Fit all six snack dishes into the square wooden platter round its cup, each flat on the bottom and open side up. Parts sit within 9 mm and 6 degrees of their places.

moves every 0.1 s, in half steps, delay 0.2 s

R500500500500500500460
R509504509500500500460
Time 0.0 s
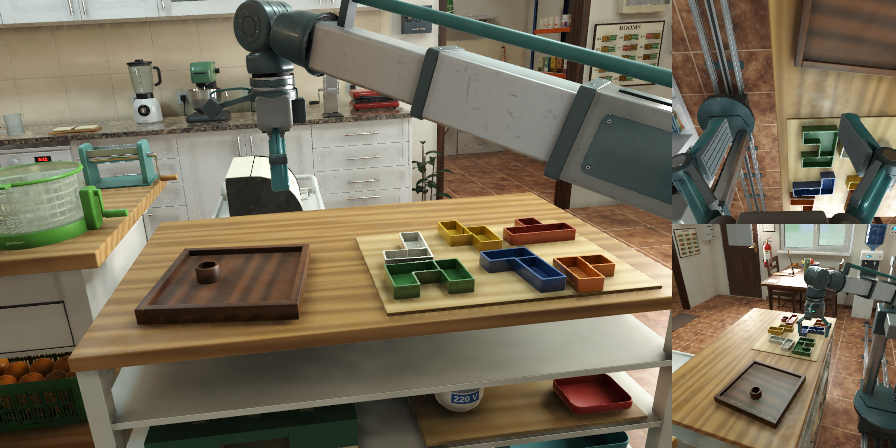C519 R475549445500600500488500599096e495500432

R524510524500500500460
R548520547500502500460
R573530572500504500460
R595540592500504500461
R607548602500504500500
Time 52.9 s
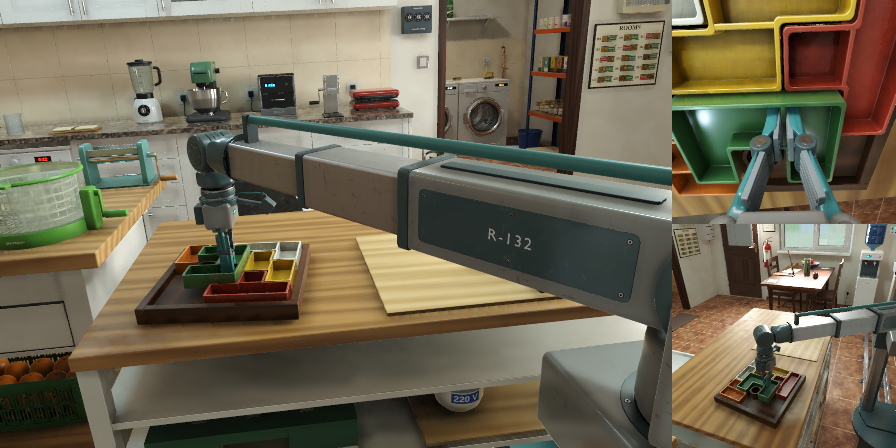C519 R441600482501600500499500400003e458543464

R500514500
R500508500
hold
R500502500499502502500
hold
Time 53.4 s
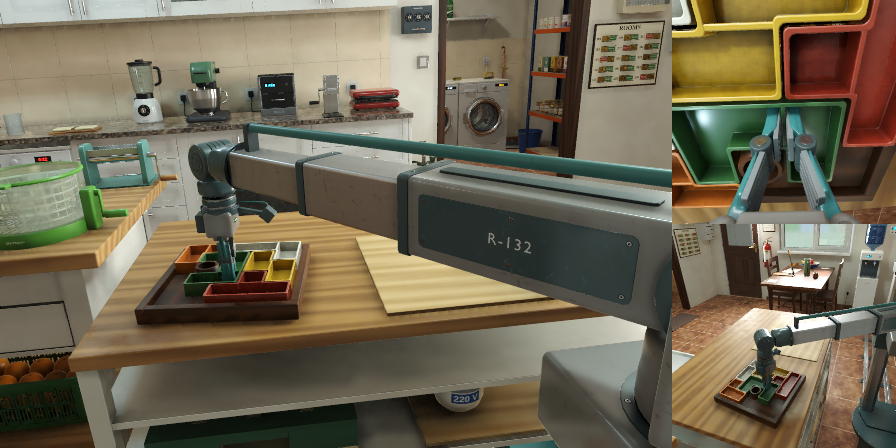C519 R441604482501600500499500400003e458547464

hold
hold
R500498500500500500500
hold
hold
hold
R500500500500500500518
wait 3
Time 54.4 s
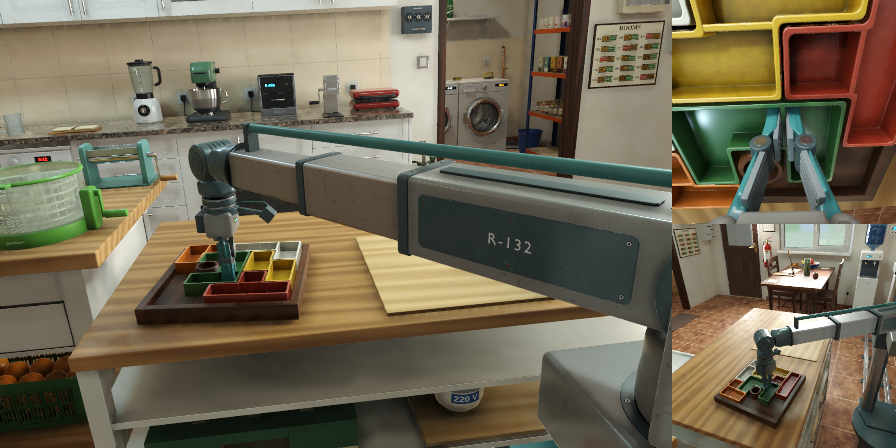C519 R441604482501600500498500400004e458547464

hold
hold
R500494500
R500476500
R511452501
R535428502
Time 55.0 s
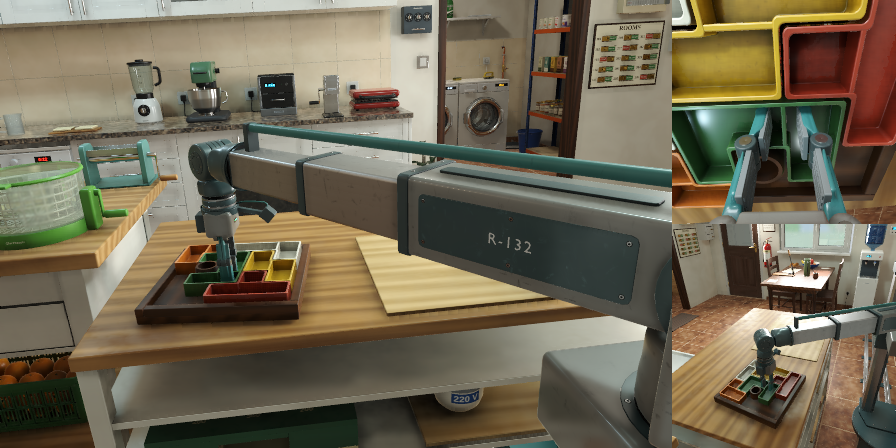C519 R441603482501600500498500400024e458546464

R568422504500498500500
R608440504500496500500
R635464504
R650484506500494500500
R656494506500494500500
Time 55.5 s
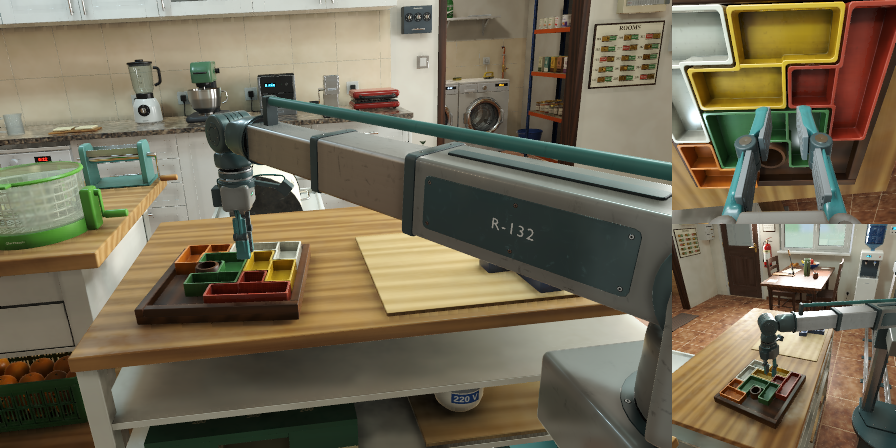C519 R453590483500600500499500400024e466536464

R658498507500494500500
R658500507500494500500
R658500507
R656500506499494497500
R656500506499494497500
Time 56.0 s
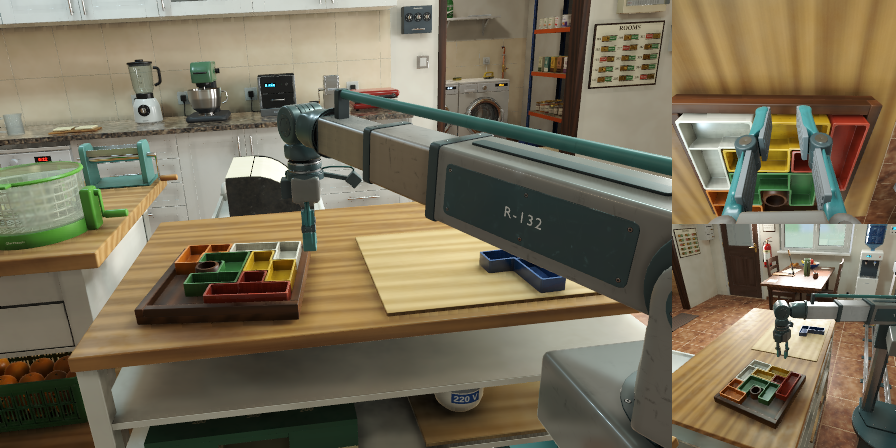C519 R485589484500600500504500400024e496534463

R656500506501494498500
R658500507500494500500
R658500507500494500500
R658500507
R658500507501494498500
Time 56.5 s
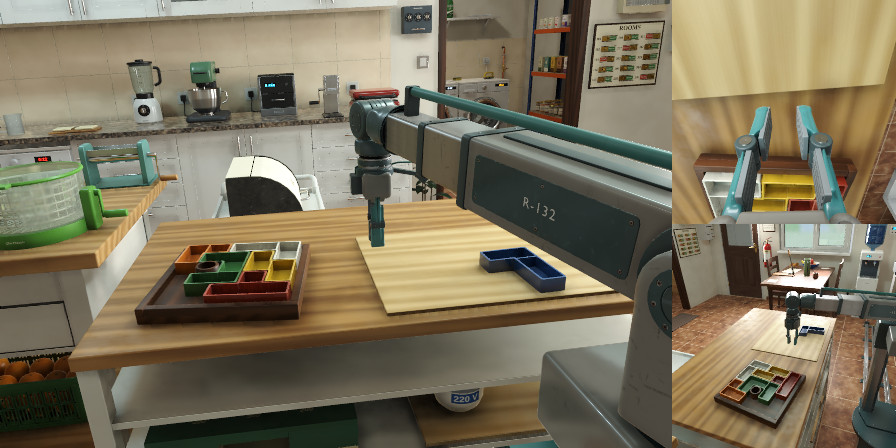C519 R518589486500600500508500400024e525534463

R658500507501494498500
R658500507501494498500
R656500506499494497500
R656500506499494497500
R656502506501494498500
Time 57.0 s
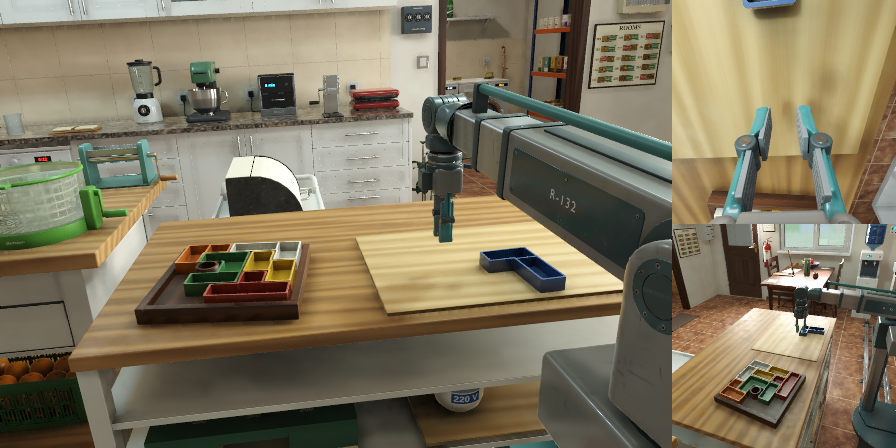C519 R551589487500600500512500401024e553534463

R651506508
R634510506500496500500
R610514505498496499500
R577514504
R550514503
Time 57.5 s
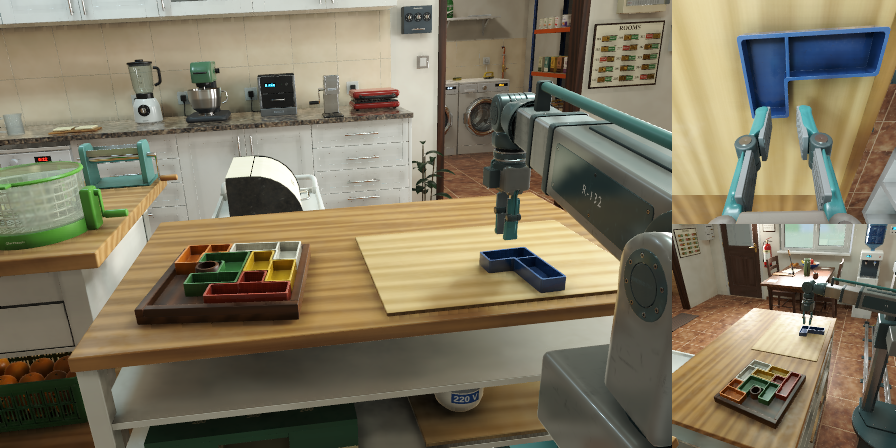C519 R581590489500600500515500401024e579535463

hold
R511504501501500498500
hold
hold
R500516500
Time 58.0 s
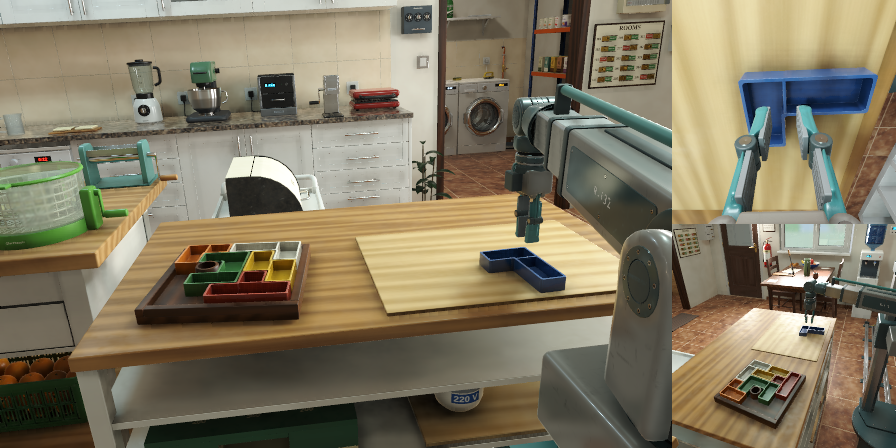C519 R590592489500600500516500401024e588537464

R500534500
R500552500
R500560500
R500556500
R500546500
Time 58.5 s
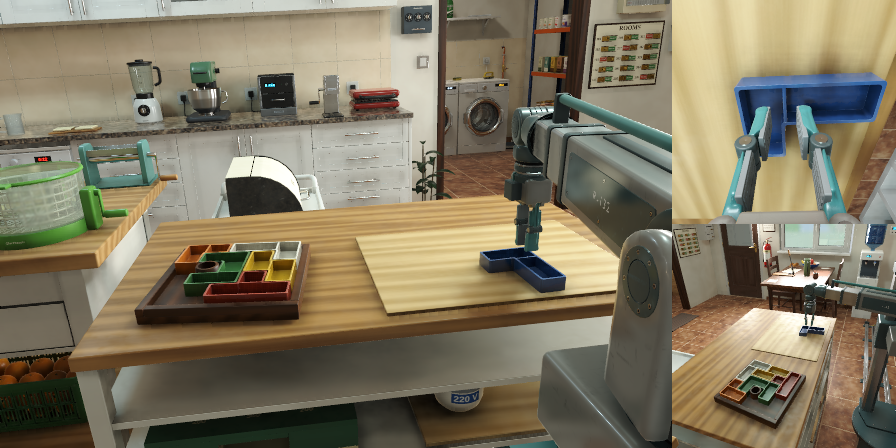C519 R590598489501600500517500401024e588541464

R500530500
R500518500500500500476
R500510500
R500506500
hold
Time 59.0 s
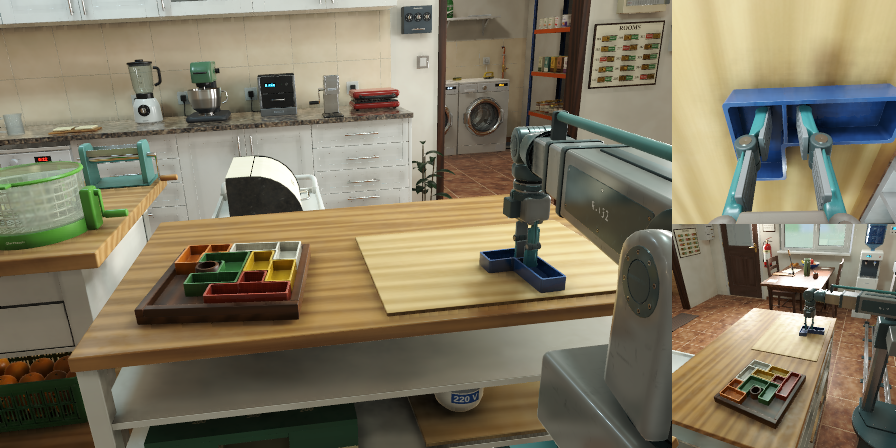C519 R590605489501600500516500401024e588548464

hold
hold
hold
hold
R500480500
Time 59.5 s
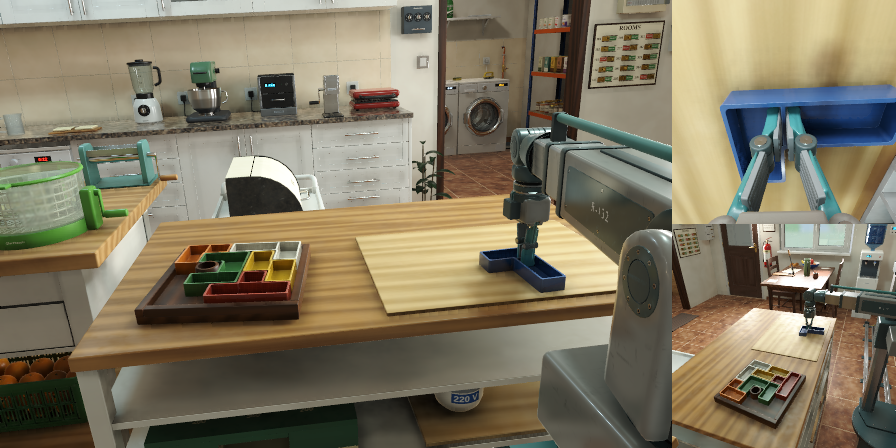C519 R590606489501600500517500401003e588549464

R496458500500498500500
R475428496500488500500
R446414492500474500500
R407426488500454500500
R375450485500440500500
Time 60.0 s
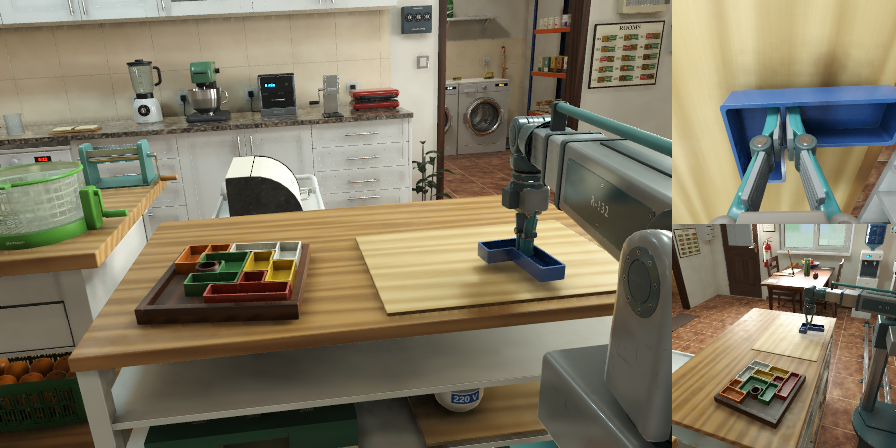C519 R588599489501600500520500402003e587544464

R354476483499430502500
R345488483499426502500
R343496482499424502500
R343498482499424502500
R343500482499424502500
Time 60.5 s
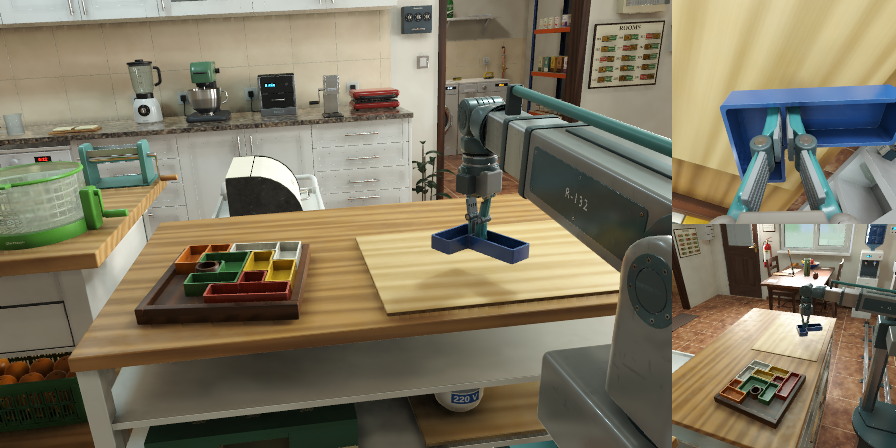C519 R561590486501600500560500420003e566536461

R343500482499422502500
R341500481499422502500
R341498481500424500500
R340498483500424500500
R343498482499424502500
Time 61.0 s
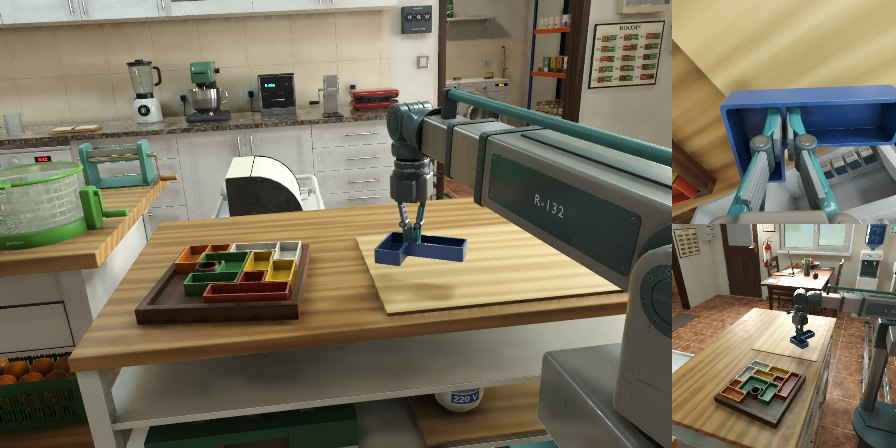C519 R528591482501600500593499464003e539536459

R343500482499424502500
R343500482499424502500
R341498481499424502500
R340498483499424502500
R342498484500424500500
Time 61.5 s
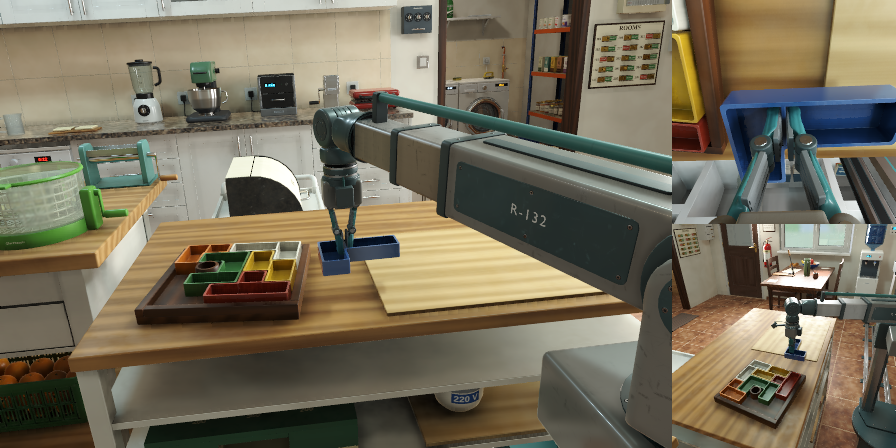C519 R496591478501600500598499519003e511536457

R343498482500424500500
R343498482500422500500
R341498481499422502500
R341498481499424502500
R341500481499424502500
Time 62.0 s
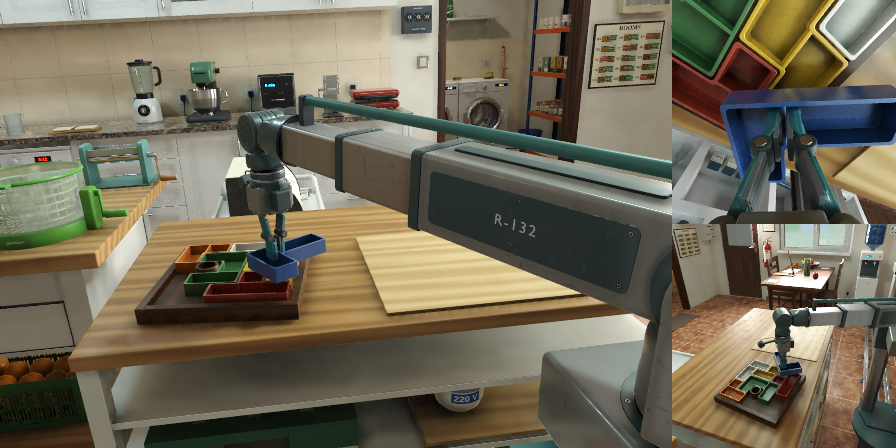C519 R463590475501600501574499568003e482535456

R341500481500424500500
R345502483500424500500
R360506484500432500500
R381510486499442502500
R413510489499458502500
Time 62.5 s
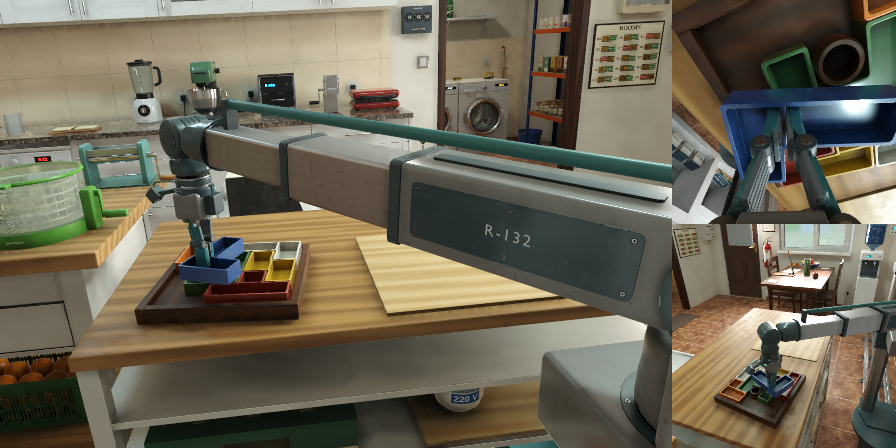C519 R430591471500600500528500596003e451535454

R443510493499472502500
R469506495500484500500
hold
hold
R500498500
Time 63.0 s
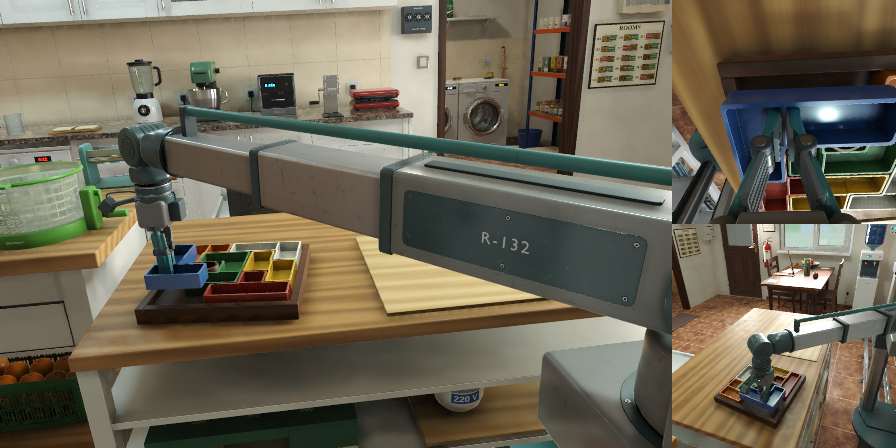C519 R415593469500600500502500600003e435537454

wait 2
R500506500
R500514500502502501500
R500524500
R500528500
R500530500500500500500
R500532500
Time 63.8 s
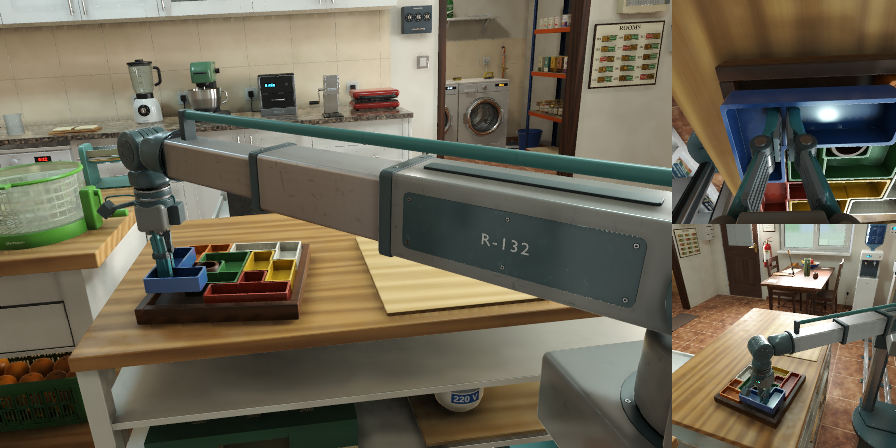C519 R415595469500600500502500600003e434539454

R500530500
R500526500
R500520500
R500514500
R500508500
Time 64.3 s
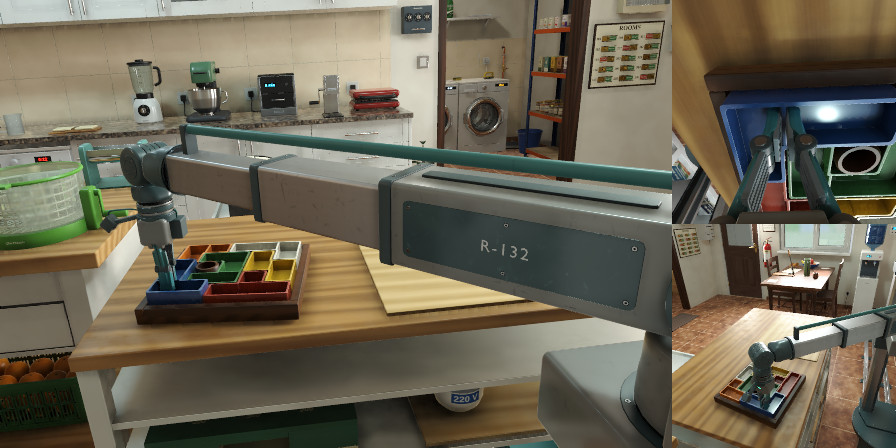C519 R415602469499600500502500600003e434545454

R500504500
hold
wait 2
R500502500500500500518
hold
hold
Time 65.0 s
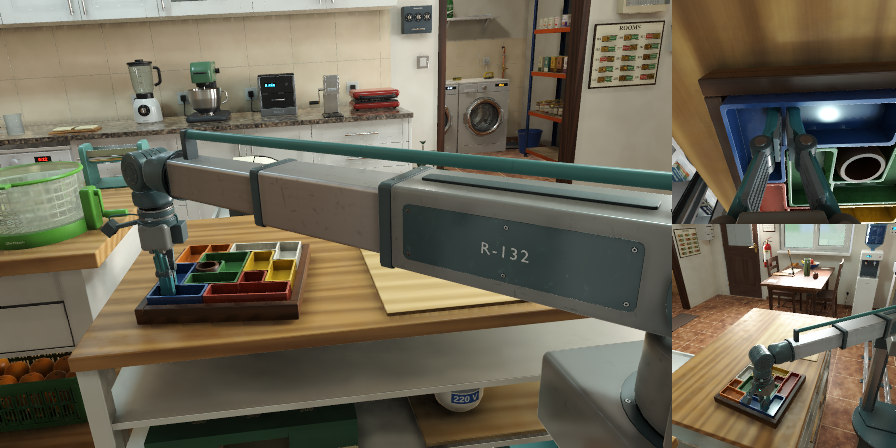C519 R415604469500600500502500600003e434547454

hold
hold
hold
R500496500
R500482500
R501460498
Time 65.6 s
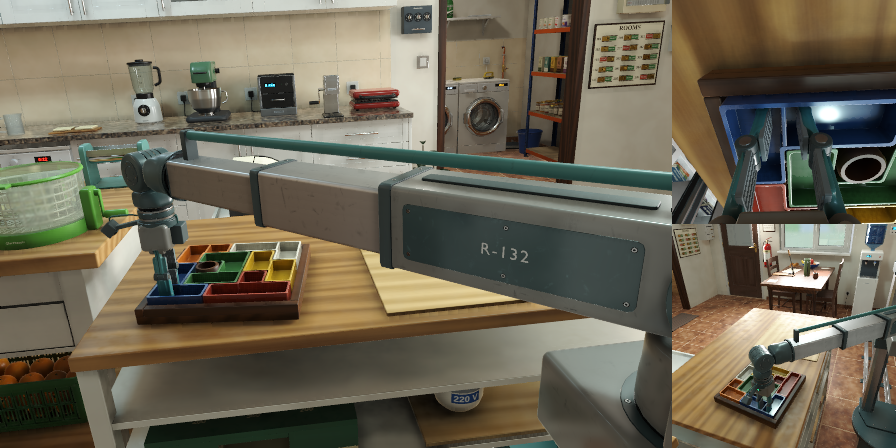C519 R415604469500600500502500600024e434547454

R503430495
R505404487500500500536
R513390466
R522390444
R532400420
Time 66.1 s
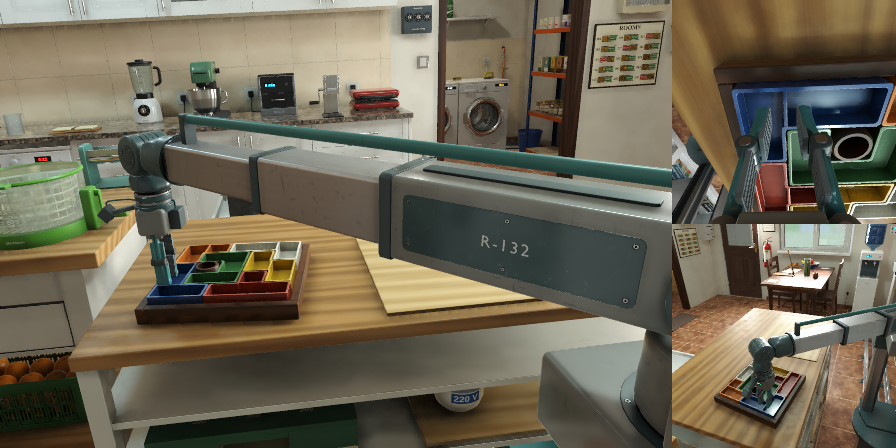C519 R415594469500600500502500600024e435538453

R537414407
R537436407
R533454414
R527470435
R519482454
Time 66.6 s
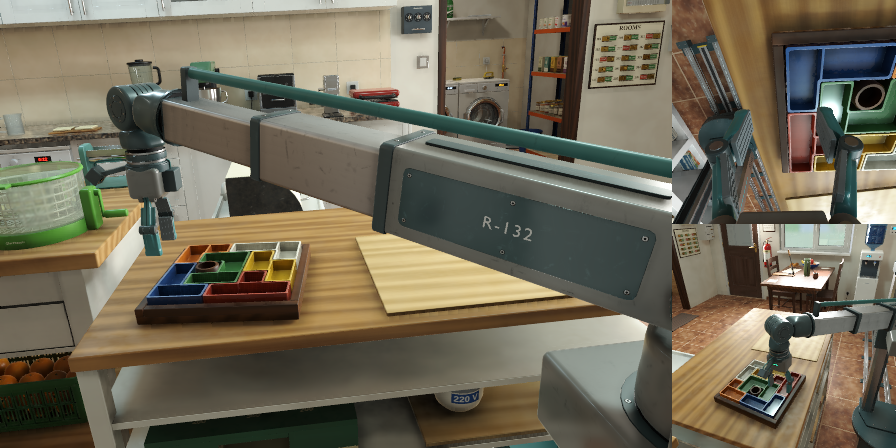C519 R421574453499600501502499600060e441521439

R511490474
hold
hold
hold
hold
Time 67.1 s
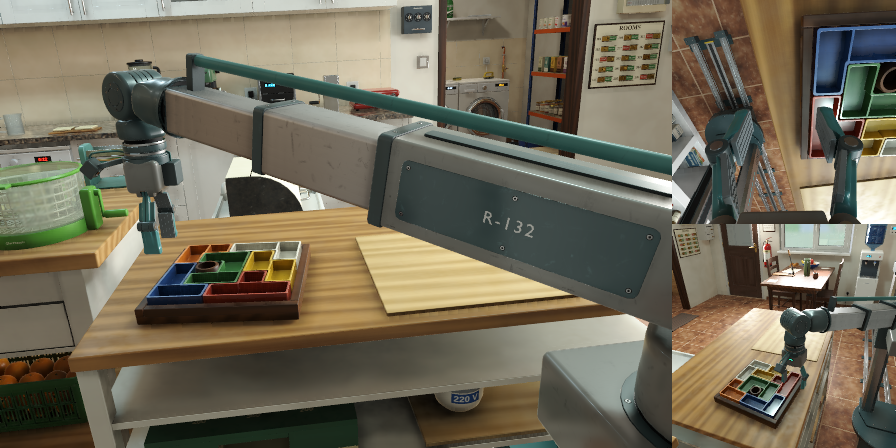C519 R425570444500600501502499600060e445518430

hold
hold
hold
hold
hold
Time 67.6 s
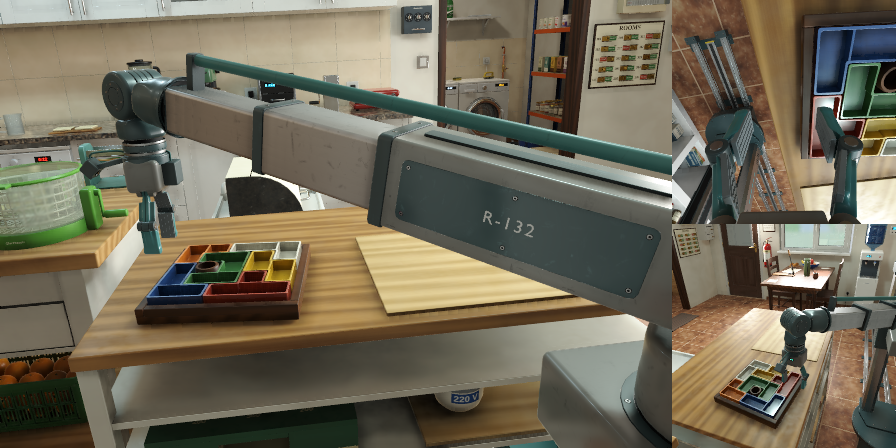C519 R425570444500600500502500600060e445518430

hold
hold
hold
hold
hold
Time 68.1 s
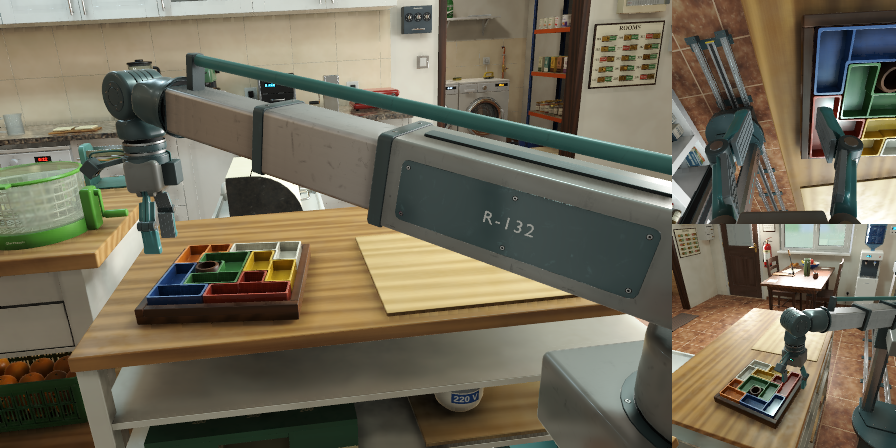C519 R425570444500600500502500600060e445518430

done
